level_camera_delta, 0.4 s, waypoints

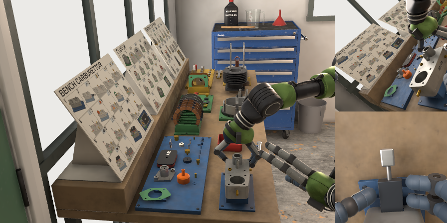R 183 589 986, -2 100 2, 98 2 -17, 31, tips 0 -25 129, 12 24 131, -12 24 131. L 236 445 735, -56 -6 82, 50 76 40, 126, tips 0 75 145, 12 -74 147, -12 -74 147. Base. Camera 608, -2 37 93, 100 6 0

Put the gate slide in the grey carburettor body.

R503499518500500500503t500498500i500501500m500501500 L500500500499500500500 B500501500
